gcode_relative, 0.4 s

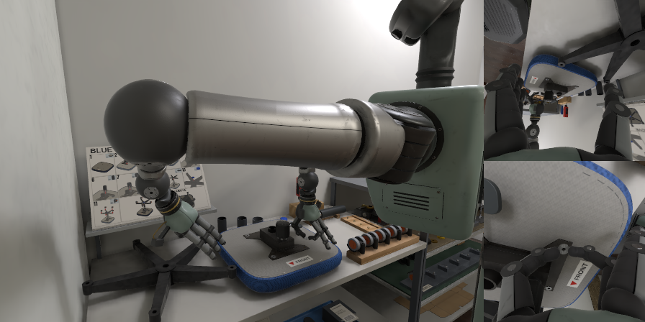R 434 -158 94, -1 -1 -100, -100 -7 1, 11, tips 0 -16 129, 23 98 134, 0 13 131, -23 94 135. L 523 291 223, 7 -54 -84, 99 13 0, 126, tips 0 76 145, 23 -74 147, 0 -74 147, -23 -74 147. Base. Camera -57 690 568, 69 -70 -17, -71 -70 -2

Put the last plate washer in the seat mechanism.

T1 G91 G1 X-1.1 Y18.1 Z-2.4 A0.1 B0.1 C2.6 S7.6
T2 G91 G1 X0.0 Y0.4 Z-0.2
